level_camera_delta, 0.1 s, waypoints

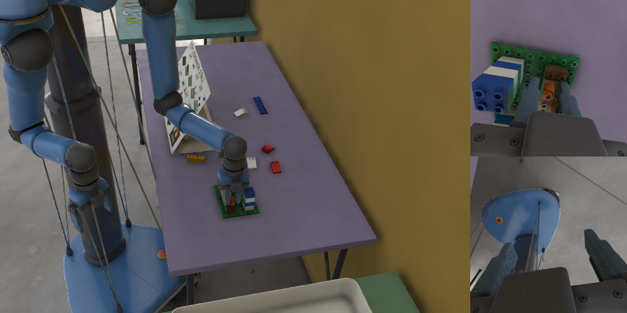R -360 1041 939, 0 100 0, -62 0 -79, 94. L 38 1160 1143, 0 100 0, -97 0 -24, 26. Base. Camera 1969, 3 65 76, 100 -4 0

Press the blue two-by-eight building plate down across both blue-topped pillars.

R500500500 L500500500500499500501 B500500500
